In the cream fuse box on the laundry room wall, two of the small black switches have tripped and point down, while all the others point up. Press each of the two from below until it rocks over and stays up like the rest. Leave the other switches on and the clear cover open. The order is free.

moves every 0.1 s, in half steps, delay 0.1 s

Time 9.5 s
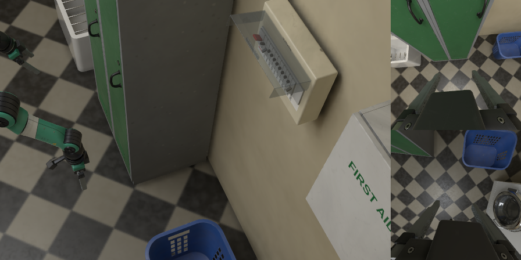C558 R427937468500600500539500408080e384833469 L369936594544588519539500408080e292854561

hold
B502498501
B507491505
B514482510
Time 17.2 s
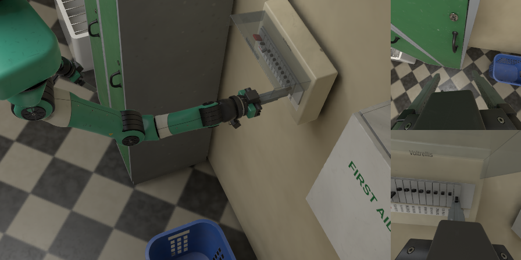C558 R591828490592504539539500408000e475829454 L424936573538588529561500421080e358854522

hold
hold
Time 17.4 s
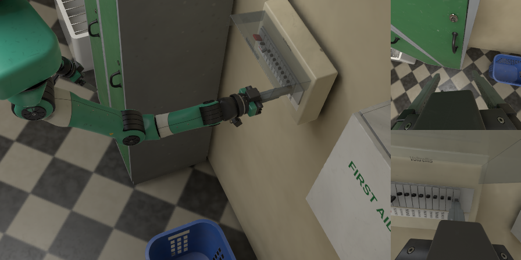C558 R592825490592503539539500408000e475828454 L425936573538588529561500421080e358854522

hold
R485508513
R468516531
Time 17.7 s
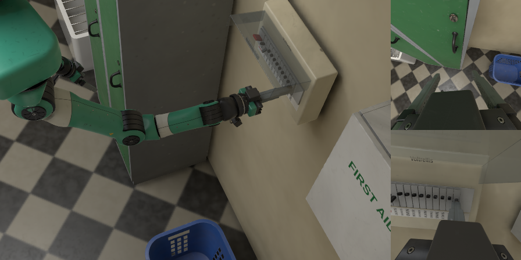C558 R592825490592503539539500408000e475828454 L425936573538588529561500421080e358854522

R450522558
R440526581
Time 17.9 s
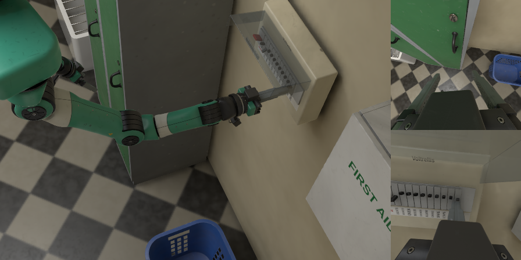C558 R590826491592503539539500408000e474830454 L425936573538588529561500421080e358854522

R439526599
R442526611
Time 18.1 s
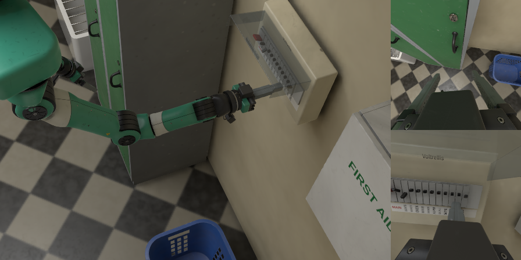C558 R586828496592503539539500408000e471833456 L425936573538588529561500421080e358854522

R447518616
R453510616
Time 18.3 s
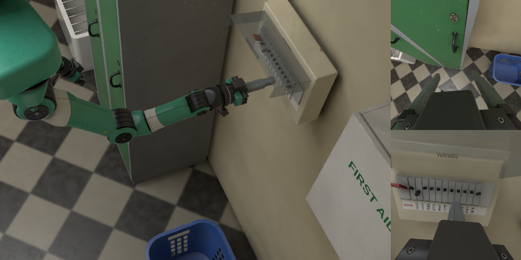C558 R582830504592503539539500408000e467834460 L425936573538588529561500421080e358854522

R464504607
R477500594
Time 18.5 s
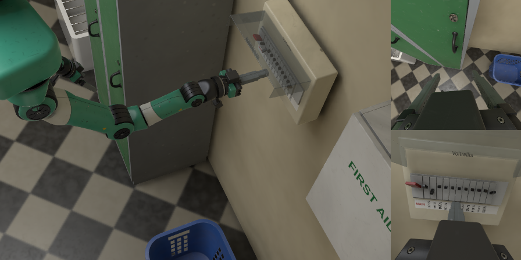C558 R578831513592503539539500408000e465835463 L425936573538588529561500421080e358854522

R494496575
R506494558
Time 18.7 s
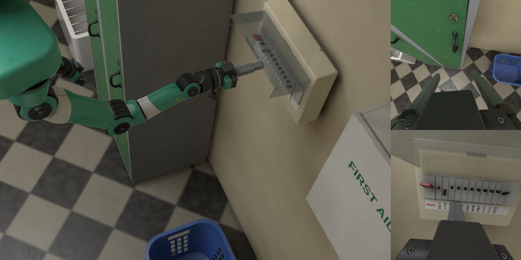C558 R575832520592503539539500408000e465834467 L425936573538588529561500421080e358854522

R511490537
R510488521
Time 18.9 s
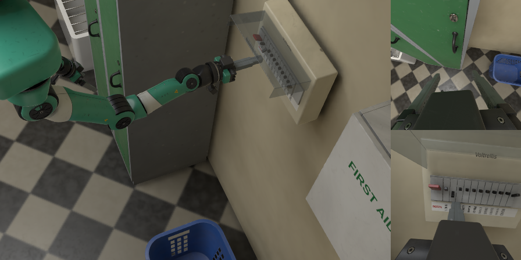C558 R575831525592502539539500408000e465832470 L425936573538588529561500421080e358854522

R505482508
R500478500
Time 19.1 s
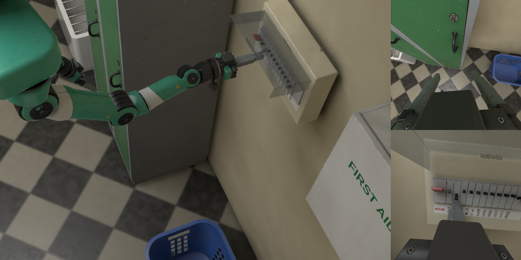C558 R576830528592502539539500408000e467830472 L425936573538588529561500421080e358854522

R498474498
R498472498
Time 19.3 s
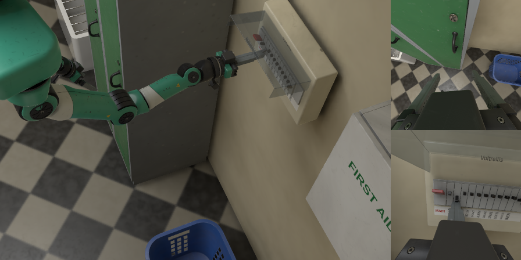C558 R576829528592503539539500408000e467830472 L425936573538588529561500421080e358854522

R498472498
hold
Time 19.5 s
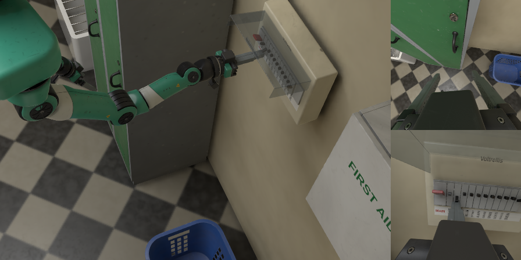C558 R576829528592504539539500408000e467830472 L424936573538588529561500421080e358854522

hold
hold
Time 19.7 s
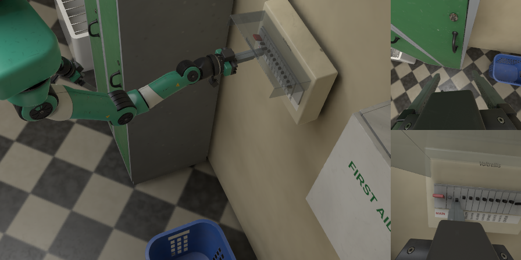C558 R576826528592503539539500408000e467830472 L425936573538588529561500421080e358854522

hold
hold
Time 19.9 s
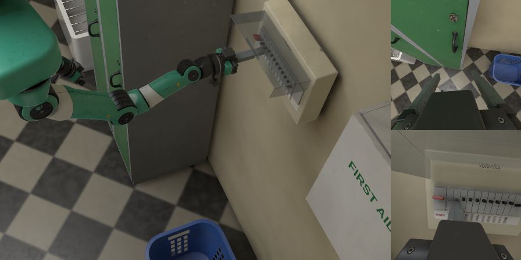C558 R576826528592503539539500408000e467830472 L425936573538588529561500421080e358854522

R483502493
R467504486500500500540
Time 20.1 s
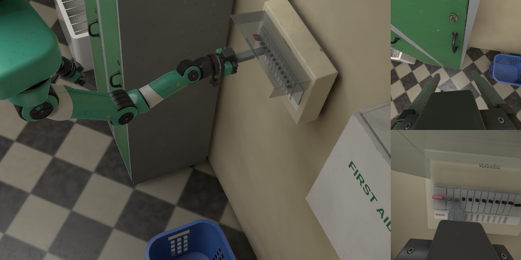C558 R576826527592502539539500408000e467830472 L425936573538588529561500421080e358854522

R440508477500500500540
R419512468500500500540
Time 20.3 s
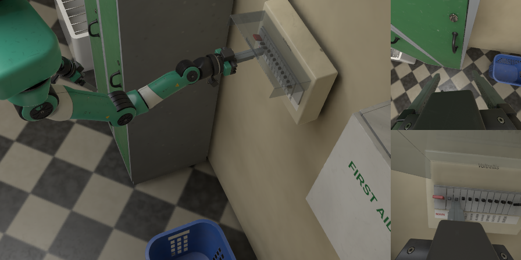C558 R574826527592502539539500408003e465831471 L425936573538588529561500421080e358854522

R403512461500500500540
R394512458500500500540
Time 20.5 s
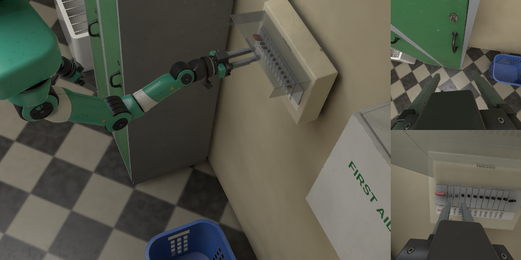C558 R569826525592503539539500408032e461836469 L425936573538588529561500421080e358854522

R403512461500500500533
R419510468
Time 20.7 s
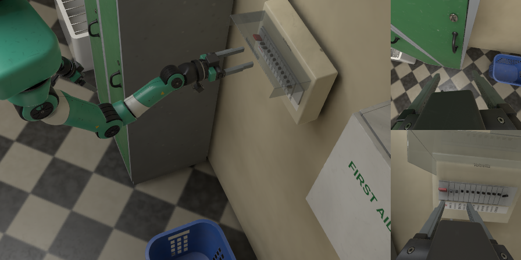C558 R562827522592503539539500408061e455841465 L425936573538588529561500421080e358854522

R448506478
hold
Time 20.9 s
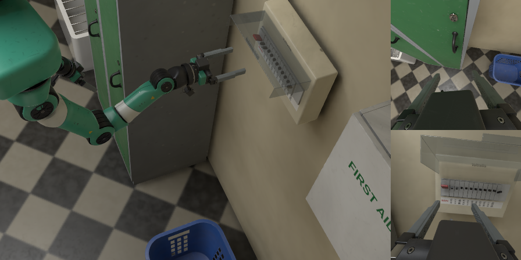C558 R555828519592503539539500408080e449845462 L425936573538588529561500421080e358854522

hold
R496500498
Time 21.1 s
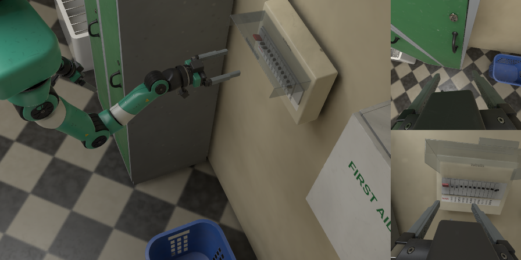C558 R552829517592503539539500408080e447846461 L425936573538588529561500421080e358854522

hold
hold
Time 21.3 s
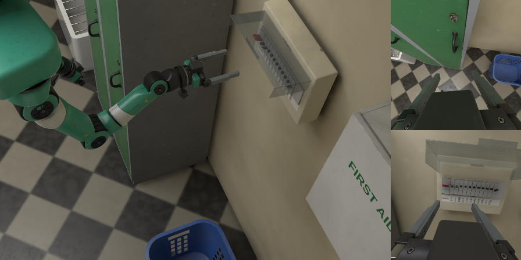C558 R551829517592503539539500408080e446847461 L425936573538588529561500421080e358854522

hold
hold
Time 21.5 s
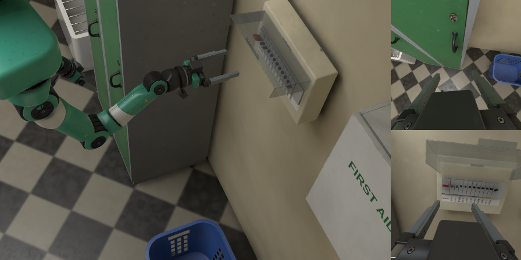C558 R551829517592503539539500408080e446847461 L425936573538588529561500421080e358854522

hold
hold
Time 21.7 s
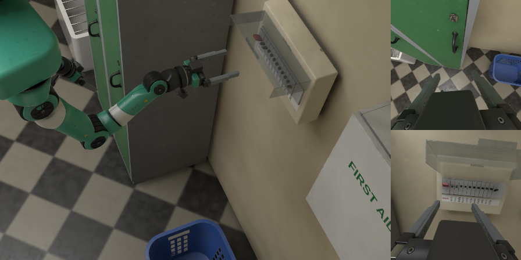C558 R551829517592503539539500408080e446847461 L425936573538588529561500421080e358854522

hold
hold
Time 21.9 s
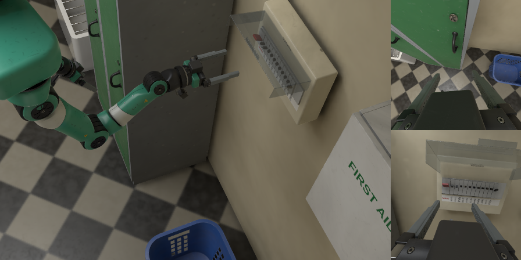C558 R551829517592503539539500408080e446847461 L425936573538588529561500421080e358854522

hold
hold
